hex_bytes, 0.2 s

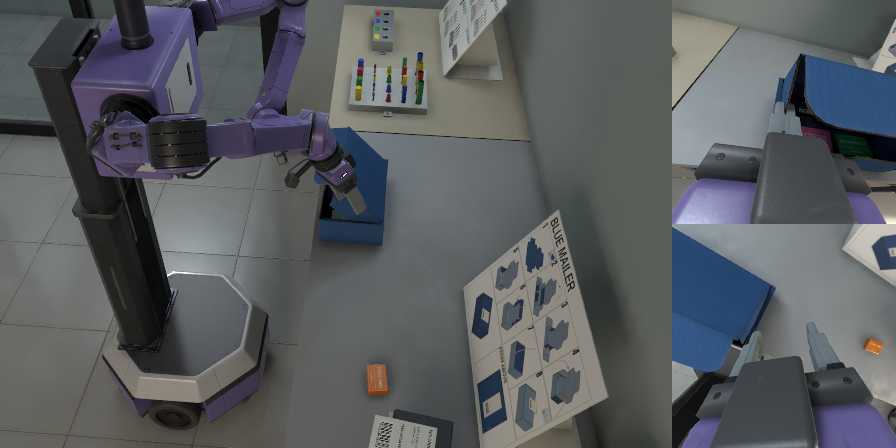R 48 990 1055, 40 92 2, 52 -20 -83, 62. L 30 1069 1332, 94 34 -10, -10 -2 -100, 3. Base. Camera 1175, 1 71 70, 100 -2 0

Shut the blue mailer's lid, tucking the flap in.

92570C78F9ED6715073CC800800800800800800F24800800800
